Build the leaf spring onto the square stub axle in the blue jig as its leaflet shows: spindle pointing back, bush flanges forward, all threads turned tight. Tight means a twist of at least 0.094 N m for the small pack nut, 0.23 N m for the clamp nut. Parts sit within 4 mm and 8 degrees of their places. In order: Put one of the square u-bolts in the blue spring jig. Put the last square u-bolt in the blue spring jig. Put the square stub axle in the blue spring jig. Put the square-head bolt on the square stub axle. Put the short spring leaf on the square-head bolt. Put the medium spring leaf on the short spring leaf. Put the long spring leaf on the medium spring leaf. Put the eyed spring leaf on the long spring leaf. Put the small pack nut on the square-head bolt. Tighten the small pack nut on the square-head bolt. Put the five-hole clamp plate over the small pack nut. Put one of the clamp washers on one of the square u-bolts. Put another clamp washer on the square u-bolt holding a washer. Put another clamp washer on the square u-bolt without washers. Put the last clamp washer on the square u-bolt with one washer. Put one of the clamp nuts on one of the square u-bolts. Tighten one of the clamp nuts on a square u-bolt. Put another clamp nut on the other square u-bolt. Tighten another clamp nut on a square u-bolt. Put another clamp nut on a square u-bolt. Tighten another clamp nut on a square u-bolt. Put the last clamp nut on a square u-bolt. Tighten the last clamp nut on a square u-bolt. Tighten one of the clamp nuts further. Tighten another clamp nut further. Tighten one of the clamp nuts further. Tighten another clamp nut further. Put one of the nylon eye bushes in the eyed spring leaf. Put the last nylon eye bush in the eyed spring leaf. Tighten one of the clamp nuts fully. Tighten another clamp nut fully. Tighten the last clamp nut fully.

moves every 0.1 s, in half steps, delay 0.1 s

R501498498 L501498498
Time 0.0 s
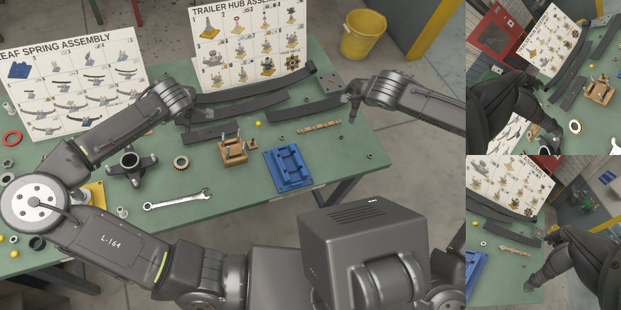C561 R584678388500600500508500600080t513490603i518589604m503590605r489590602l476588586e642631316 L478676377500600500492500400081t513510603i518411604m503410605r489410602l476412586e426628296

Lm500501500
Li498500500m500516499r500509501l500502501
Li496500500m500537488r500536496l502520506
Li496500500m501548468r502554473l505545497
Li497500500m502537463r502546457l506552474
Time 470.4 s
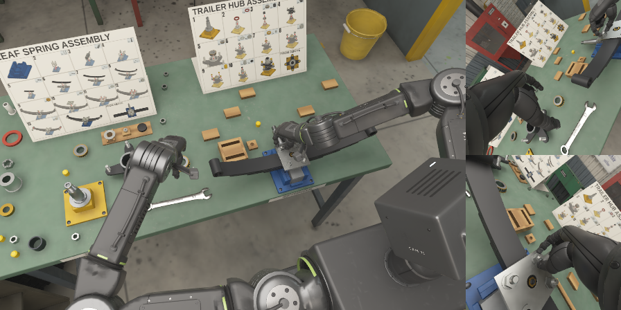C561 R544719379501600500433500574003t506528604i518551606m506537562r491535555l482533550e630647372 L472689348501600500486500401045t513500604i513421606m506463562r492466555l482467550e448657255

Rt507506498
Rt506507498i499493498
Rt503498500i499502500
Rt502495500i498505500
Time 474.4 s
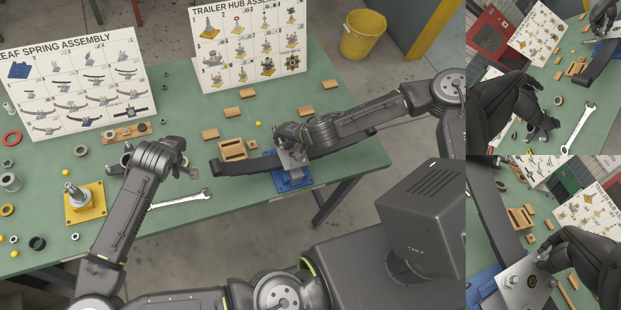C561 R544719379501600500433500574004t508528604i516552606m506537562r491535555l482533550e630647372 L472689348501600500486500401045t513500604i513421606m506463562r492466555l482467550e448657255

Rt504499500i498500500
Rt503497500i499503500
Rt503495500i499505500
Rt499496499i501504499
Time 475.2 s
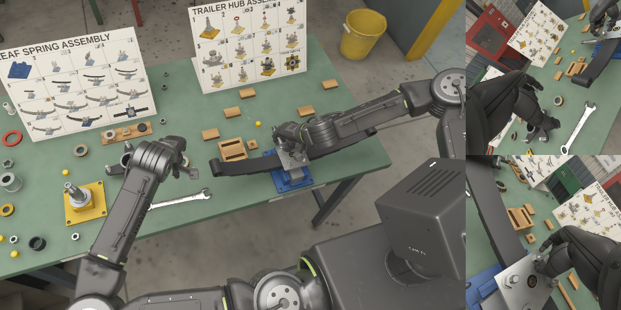C561 R544719379501600500433500574011t508523604i518556605m506537562r491535555l482533550e630647372 L472689348501600500486500401045t513500604i513421606m506463562r492466555l482467550e448657255

Rt499508499i502492499
Rt505508499i497492498
Rt507508499i495492498
Rt506504500i496495499
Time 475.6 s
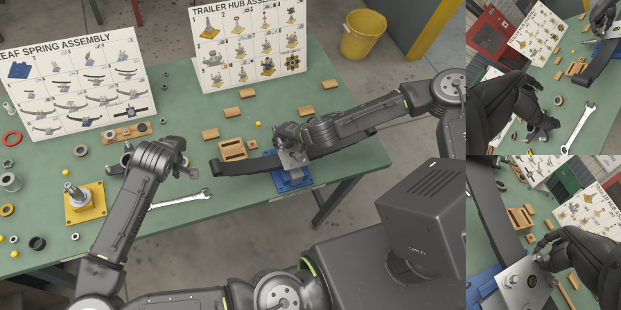C561 R544719379501600500433500574000t502531603i524548605m506537562r491535555l482533550e630647372 L472689348501600500486500401045t513500604i513421606m506463562r492466555l482467550e448657255

Rt506503500i496496499
R503500499t507503500
Rt508503499i496496498
Rt508504499i495496498
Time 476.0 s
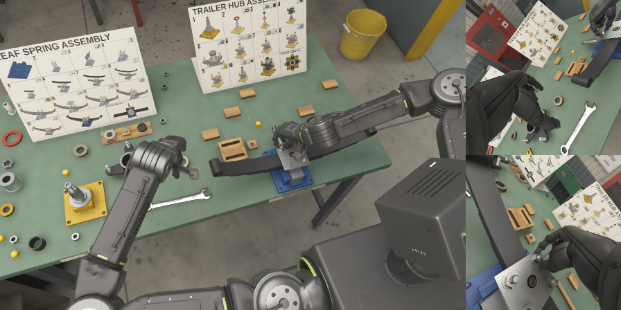C561 R544719379501600500433500574000t504531604i521549605m506537562r491535555l482533550e630647372 L472689348501600500486500401045t513500604i513421606m506463562r492466555l482467550e448657255

Rt509504498i495496498
Rt508505498i495495498
Rt508506498
hold
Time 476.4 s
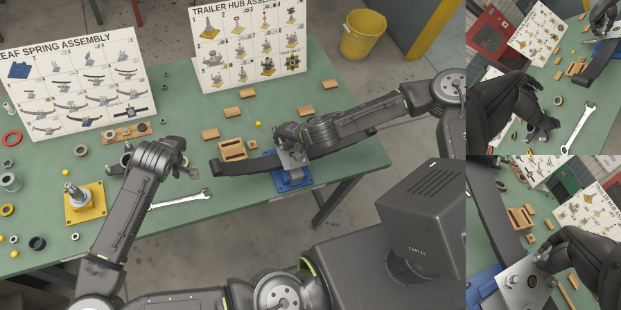C561 R544719379501600500433500574004t509528604i515552605m506537562r491535555l482533550e630647372 L472689348501600500486500401045t513500604i513421606m506463562r492466555l482467550e448657255

Rt503498500i499502500
Rt502495500i499505500
Rt501495500
Rt496497500i503503500
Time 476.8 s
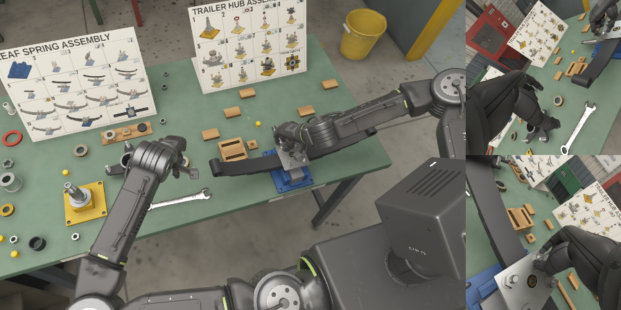C561 R544719379501600500433500574007t513525604i513554605m506537562r491535555l482533550e630648372 L472689348501600500486500401045t513500604i513421606m506463562r492466555l482467550e448657255

Rt490501500i508499500
Rt487504500i512495500
Rt490507500i510494500
Rt496507499i504493499
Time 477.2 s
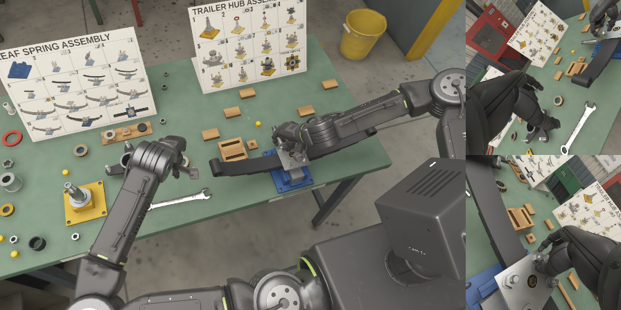C561 R544719379501600500433500574011t507523604i518556605m506537562r491535555l482533550e630648372 L472689348501600500486500401045t513500604i513421606m506463562r492466555l482467550e448657255

Rt503508499i498492499
Rt506508499i495491498
Rt507505500i496494499
Ri497496499
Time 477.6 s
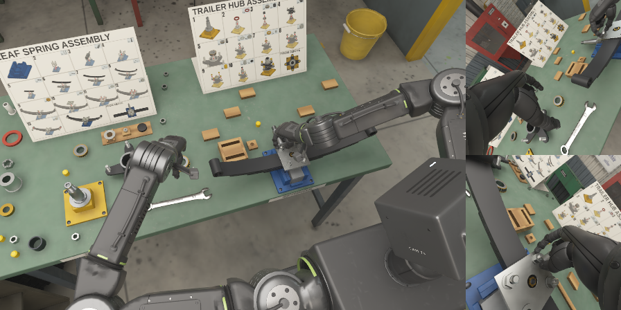C561 R544719379501600500433500574000t502531604i523548605m506537562r491535555l482533550e630648372 L472689348501600500486500401045t513500604i513421606m506463562r492466555l482467550e448657255

Rt507503499i497496498
Rt507503499i496496498
Rt508503499i495496498
Rt508504499i494496498
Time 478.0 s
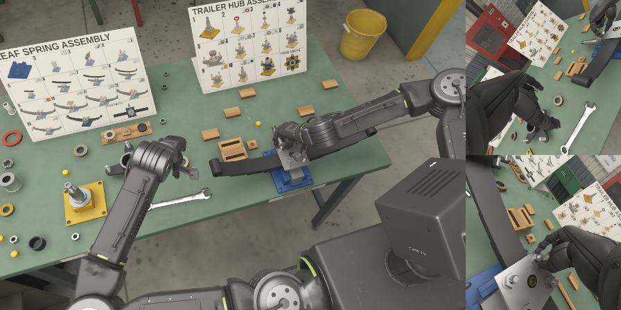C561 R544719379501600500433500574000t504530604i522549605m506537562r491535555l482533550e630647372 L472689348501600500486500401045t513500604i513421606m506463562r492466555l482467550e448657255

Rt508505498i495495498
Rt508506498i496494498
hold
Rt504499500i499501500
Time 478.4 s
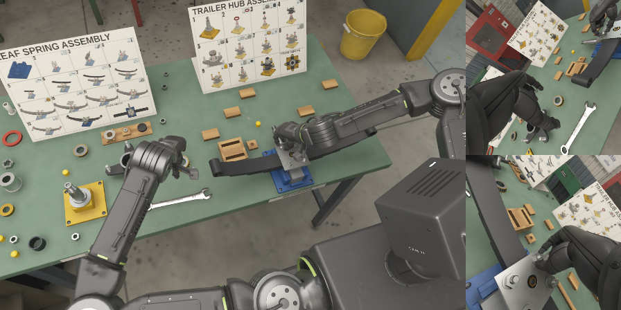C561 R544719379501600500433500574004t510527604i514552606m506537562r491535555l482533550e630648372 L472689348501600500486500401045t513500604i513421606m506463562r492466555l482467550e448657255

Rt502496500i499503500
Rt502495500i500505500
Rt498496500i501503500
Rt493499500i507501500
